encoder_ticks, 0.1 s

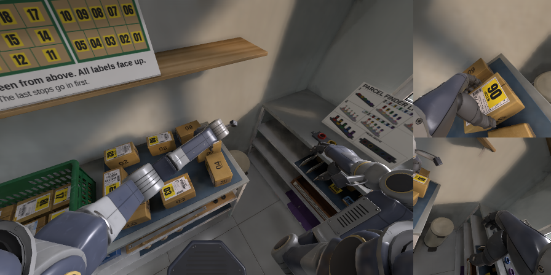R joints 40 14 15 125 38 -101 -36, 383 -387 278, 25 0 -97, 97 0 25, 76, tips 15 2 124, 21 92 125, 4 92 125, -13 93 122, -28 94 107. L joints -10 50 -49 54 -1 -83 78, 606 2 124, 1 1 -100, -88 -48 -1, 83, tips 16 2 125, 21 -96 126, 3 -96 125, -13 -96 122, -27 -91 109. Torso joints 652. Base. Head 0 50. Camera 111 -2 749, 64 0 -77, 0 -100 0
2502,2205,2224,3466,2475,900,1642,76,15,2,124,21,92,125,4,92,125,-13,93,122,-28,94,107,1939,2614,1488,2660,2032,1108,2937,83,16,2,125,21,-96,126,3,-96,125,-13,-96,122,-27,-91,109,652,0,0,2048,2048,2616

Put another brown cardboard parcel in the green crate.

2503,2204,2224,3466,2476,900,1642,76,15,2,124,21,92,125,4,93,125,-13,93,122,-28,94,108,1970,2633,1492,2749,2052,1042,2878,68,16,-23,126,20,-81,127,4,-88,125,-13,-91,122,-27,-93,108,652,0,0,2048,2048,2616
